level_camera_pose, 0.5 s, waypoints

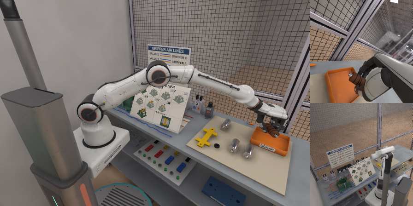R 611 516 685, 29 96 -2, 95 -29 -7, 31, tips 21 41 176, 34 93 178, 9 93 178, -14 61 79, -31 60 72. Base. Camera 640, -1 45 89, 100 2 0
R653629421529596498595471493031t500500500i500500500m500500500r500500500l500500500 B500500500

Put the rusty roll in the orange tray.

R658645426529596497596471494016t505544481i497478493m498476489l501500500
